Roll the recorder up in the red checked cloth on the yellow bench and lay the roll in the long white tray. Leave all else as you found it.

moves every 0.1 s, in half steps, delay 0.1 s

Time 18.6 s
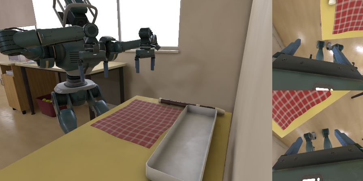C518 R451547442501600500423501437110e383504413 L515550497499600500423500436110e529507569

hold
B503498502
B511493509
B521487518
B532480527
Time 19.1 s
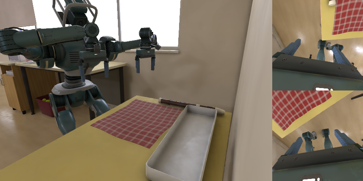C518 R454547438501600500424500435110e386504408 L516550495499600500425500434110e529507567

B542475534
B549471540
B553468544
B555467546
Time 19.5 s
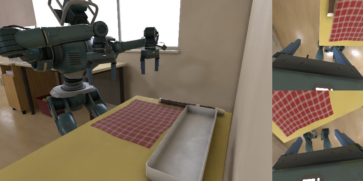C518 R468547422501600500432500427110e404504384 L523550486499600500433500426110e528507559

B554467545
B551469543
B546472539
B539477533
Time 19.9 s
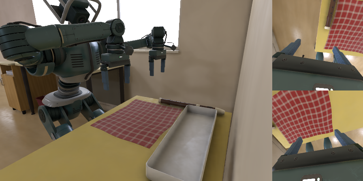C518 R486547406501600500442501419110e427504361 L533550476499600500442500418110e528507550

B530482525
B520488516
B509495507
hold
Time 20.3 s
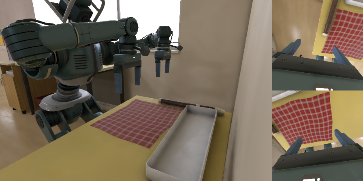C518 R494547400500600500446501416110e437504352 L537550472499600500447500415110e529507546

hold
hold
hold
hold
hold
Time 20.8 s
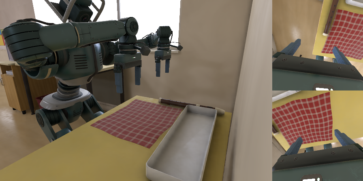C518 R494547401501600500446501416110e438504352 L537550473499600500447500415110e529507546

L513506485500500500494
L528514468500500500484
L542522451
L551526443500500500486
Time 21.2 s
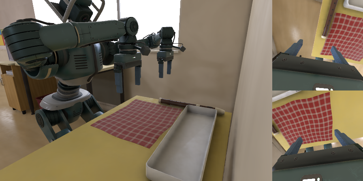C518 R494547401501600500446501416110e438504352 L542553467499600500447500415094e531507540

L558530436
L562534431500500497485
L563536429e516506423
L559540431498500499490e513508420
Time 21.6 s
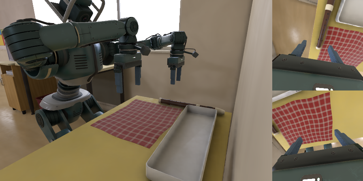C518 R494547401501600500446500416110e438504352 L555560453499600501447500415070e536509525

L551550443
L539560456
L524554473
L513540485
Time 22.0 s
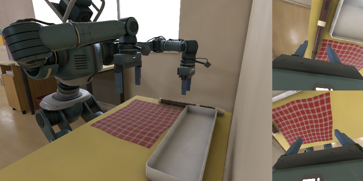C518 R494547401501600500446500416110e438504352 L563571444499600500447500415064e537513514

L507524493
L504514498501500498497
L501506498501500498497
L500502500
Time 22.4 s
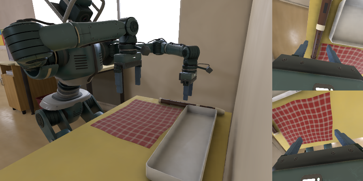C518 R494547401501600500446501416110e438504352 L564574443500600501447500415061e537515512

hold
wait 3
L499514502500498500493
L499530504500498500492
L499540504
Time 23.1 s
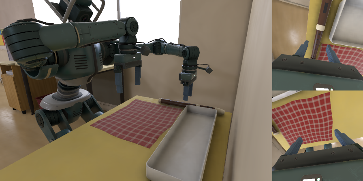C518 R494547401501600500446501416110e438504352 L564575443500600500447501415061e537515512

L499540502
L500538500
L500534500e499508502
L500520500
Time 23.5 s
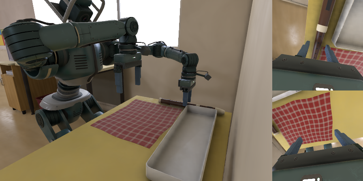C518 R494547401501600500446501416110e438504352 L564585444500600501448501415053e537520512

hold
hold
L500500500
L500500500500500500461
hold
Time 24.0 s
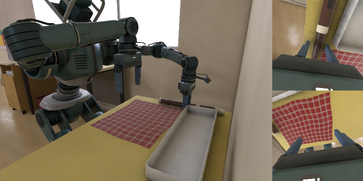C518 R494547401501600500446501416110e438504352 L564586443500600501448501415053e537520512

hold
hold
hold
hold
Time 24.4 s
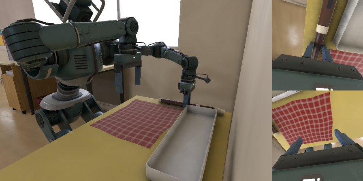C518 R494547401501600500446501416110e438504352 L564586443500600501448501415030e537520512

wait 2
R491504496500510500495 L500476500
R480510493500522500490 L500452500
R473512490500528500500 L498428499
R471514489500530500493 L494426501
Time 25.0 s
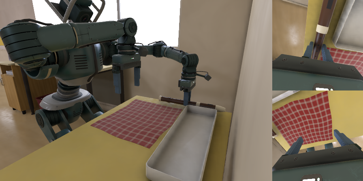C518 R492548400501600500438501421100e435504350 L564580443500600500448501415030e537516513

R470514486500532500500 L482436497500510500500
R470514486500532500494 L469458492500522500500
R471512489500532500500 L452482488500530500500
R471514489500532500495 L443496487500534500500e500492500
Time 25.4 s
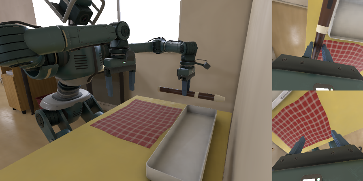C518 R486551397501600500422501438088e429506347 L559568442501600500439500421030e537512514

R471514489500532500500 L437504485500538500500e500492497
R469514488499532502494 L438502483499538502500
R469514488499532502500 L440504484502538501500
R472512487500532500495 L440504484500538500500
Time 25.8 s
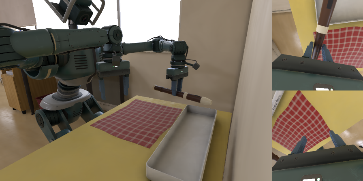C518 R479554395500600500409500458077e423507344 L546568439500600500420500440030e537512513

R471512489500532500500 L437504485500538500500
R471512489500530500494 L439502486500538500500
R471514489500530500500e467498491 L439502486502538501500
R469514488502532501494 L439504486502538501500
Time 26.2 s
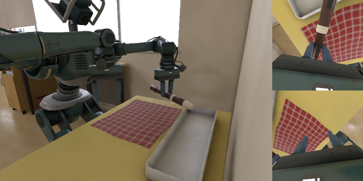C518 R473557392501600500402501479066e416508342 L534569436501600500407501464030e537512510

R469514488500532500500 L439504486500538500500
R471514489500532500495 L440504484499538502500
R471514489500532500500 L440502484499538502500
R472514487500532500494 L437502485500538500500
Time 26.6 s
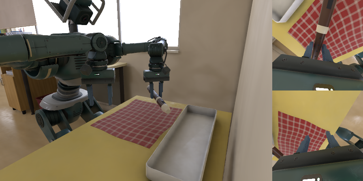C518 R468559390501600500400501500055e411508341 L522570433500600500401500488030e536512507

R470514486500532500500 L437502485500538500500e494494464
R469512488500532500495 L440504484500538500500
R471512489499532502500 L445508488500538500500
R471514489499530502494 L449514488500538500500
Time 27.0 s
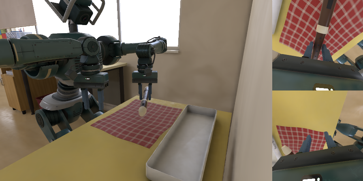C518 R461563387501600500404501527044e402511340 L508571429500600500402500520030e535512498

R471514489500530500500 L460524491500538500500
R472514487500532500496 L469532492500538500500
R475512490500526500500 L481534496500532500500
R480508493500520500500 L492532497500524500500
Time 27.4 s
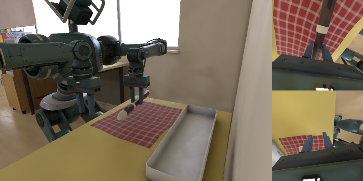C518 R455565385500600500411500545034e396512340 L500575428500600500410500543030e535515494

R486504495500514500500 L498524499500516500500
R492502497500508500500 L500514500500510500500
hold
L500502500
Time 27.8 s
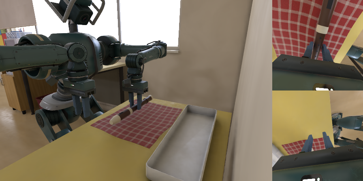C518 R452566384500600500416500555034e392513340 L499581428500600500417500555030e534518493

hold
hold
L499508502
L500518503
L502524504
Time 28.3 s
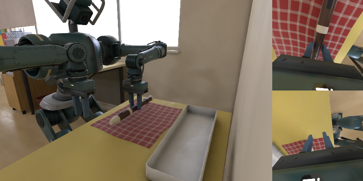C518 R452566384500600500416500555034e392513340 L499581428500600500417500555030e534518493

L503522502500500500516
L502514501
hold
hold
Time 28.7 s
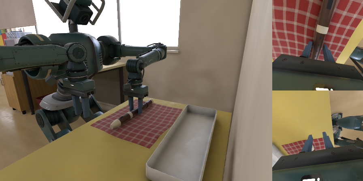C518 R452566384500600500416500555034e392513340 L500586428500600500417500555042e534521494

hold
hold
R507506517 L500476500e501480498
R516514536 L498452506
R522520555 L495446531500500500497
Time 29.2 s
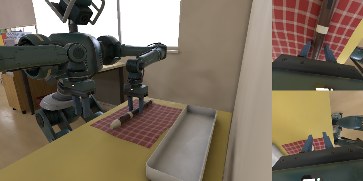C518 R453567386500600500416500555034e396513340 L500583428500600500417500555046e535517494

R526524567e588498504 L493460561500500500494
R530526578e606494514 L490480589
R531530581 L489500605500500500496
R527534569 L487512608
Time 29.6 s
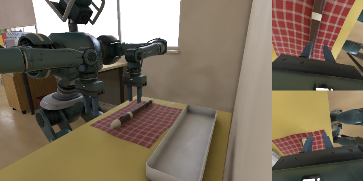C518 R458572399500600500416500555034e411513341 L498576439500600499417501555040e536514504

R520538551500500497500 L487514601501500498500
R513542534 L489526578
R508542520 L493538551
R506538509 L497542528500500500500
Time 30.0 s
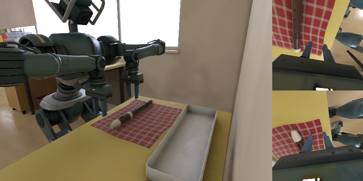C518 R463580410501600499416501555034e427516345 L495579460501600499417501555036e537516522

R502532504 L499538512
R499524502 L500528503
R500514500 L500516500
L500506500
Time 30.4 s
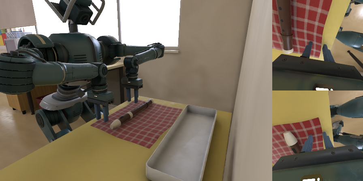C518 R463587412501600499416501555034e429521346 L495587464501600499417501555036e536521525

hold
hold
R500502500 L500500500
R500504500 L497504500
L497506500
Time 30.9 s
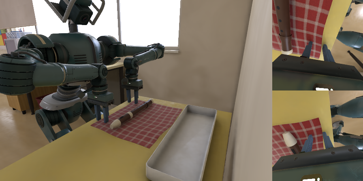C518 R463587412501600499416501555034e429521346 L495588464501600499417501555036e536522525

L499506502
L500506500
R500506500
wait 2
R500504500502502501490 L499506502500500500490
R497504500
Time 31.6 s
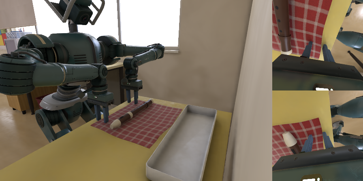C518 R463587412501600499416501555034e429521346 L495588464501600499417502555035e536522525

R497504500500500503490 L499506502502500501486
R496504502500500503490 L498506503
R497506500502500501490 L495506504502500501491
R496504502500500500493 L495506504
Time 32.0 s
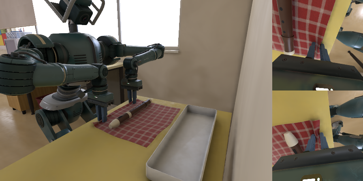C518 R463587412500600500417500555012e429521346 L494588464502600499417502555013e536522525

R496504502500500500494 L495506504
R496506502 L497506505500500503495
L497506505
R494504501 L498506503
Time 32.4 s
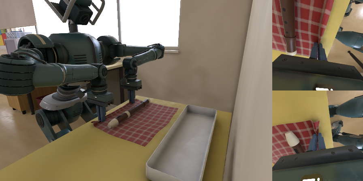C518 R463587412500600500417500555006e429521346 L494588464502600499417502555003e536522525

R494504501
R496504502500500503490 L498506503
hold
hold
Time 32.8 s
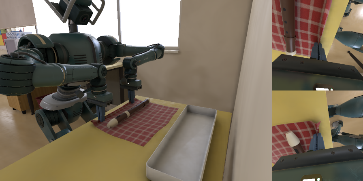C518 R462587413500600500417500556002e429521346 L493588464501600499416502555002e536522525

hold
R483496510505498506500 L483498513507500507500
R473486517509498511500 L472488519511500515500
R488470506 L487470508
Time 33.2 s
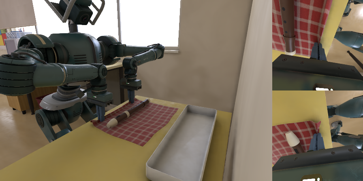C518 R461587413498600501417498555002e429522346 L492588465500600500416499555002e536522525

R515456489500500503500 L517456490
R537456475497500498500 L539456476500500497500
R548466468496500495500 L549466469498500496500
R552482466496500495500 L552480466496500495500
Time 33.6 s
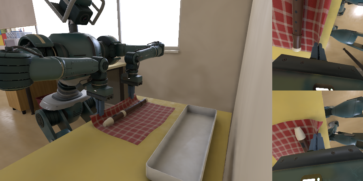C518 R463579412495600503417494555002e428518345 L494580464495600503417494555002e536518526

R554494465496500495500 L556492463496500495500
R554500465496500495500 L556500463496500495500
R552504466 L552504466496500495500
R541510470497500498500 L541508473498500496500e500496486
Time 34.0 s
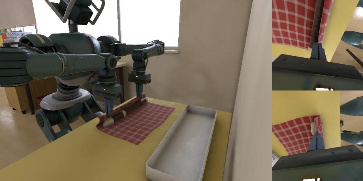C518 R475577404499600501416499555002e429516346 L507578456499600500416499555002e536517524

R531514478498500499512 L532512479500500497512
R518510488 L519510487
R511504495 L509506494
R509502494 L509502494
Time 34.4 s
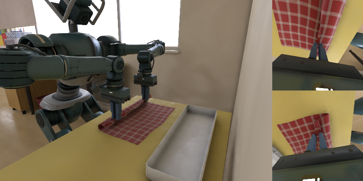C518 R481579400499600500416499555014e430517346 L513580452500600500417500555014e537517522

R513504492 L511504491
R519508487e504498501 L519508487
R524508483e506498502 L524508483
R520496485e503494502 L520496485e502500494
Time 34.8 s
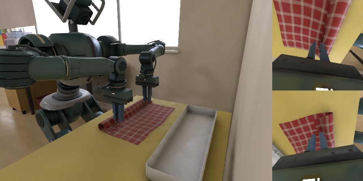C518 R483579398500600500416500555014e430517346 L515580450500600500416500555014e537517522

R512482494e503496500 L510482493e500494497
R503474500e498488499 L503474500
R499478502 L499476502
R497488500 L496488502
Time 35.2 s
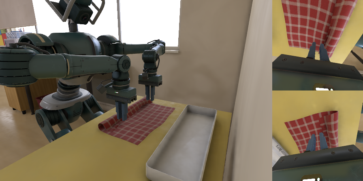C518 R486576396500600500416500555014e431515347 L518577448500600500417500555014e537515521

hold
hold
hold
R472500519 L472500519
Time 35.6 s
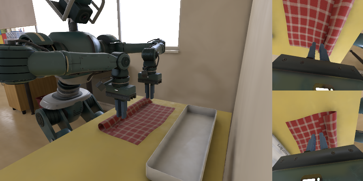C518 R486575397500600500416500555014e431515347 L517576449500600500417500555014e537515521

R443500538 L443502538
R427502547 L429504548
R433508543 L433508546
R454518531500500500500 L454518531
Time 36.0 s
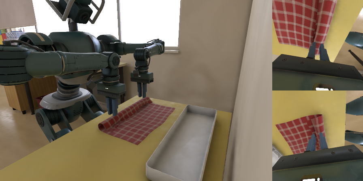C518 R475575404500600500416500555014e428515346 L506576456501600500417501555014e536515524

R477524515 L477524515
R498518503 L499518502
R509510494 L509508494
R521502488 L523502485
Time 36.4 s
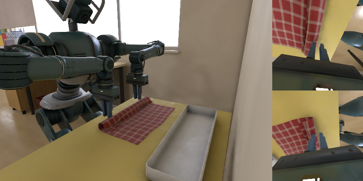C518 R471579407500600500416500555014e428518345 L502580459500600500417500555014e536518525

R530502479 L537500475
R546504469 L552500466
R560502461 L559500459
R565504458 L566502456
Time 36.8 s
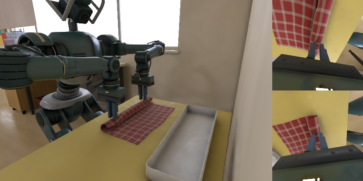C518 R478579402500600500416500555014e429518346 L511580453500600500416500555014e536518524

R565500458500500500497 L563500459500500500497
R556496463 L550494467
R543486471 L535486476
R524476483 L520476485
